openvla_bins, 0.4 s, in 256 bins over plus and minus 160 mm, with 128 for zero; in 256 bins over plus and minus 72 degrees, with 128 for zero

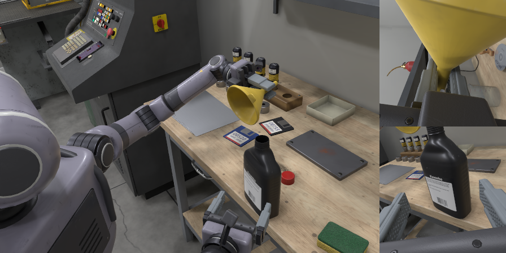R 119 173 748, 43 -46 77, 90 17 -40, 94. L 208 -95 890, 55 41 -73, 24 75 61, 17. Camera 712, -10 -83 -55

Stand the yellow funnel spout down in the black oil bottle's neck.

128 128 128 128 128 128 255 118 132 92 92 101 179 34
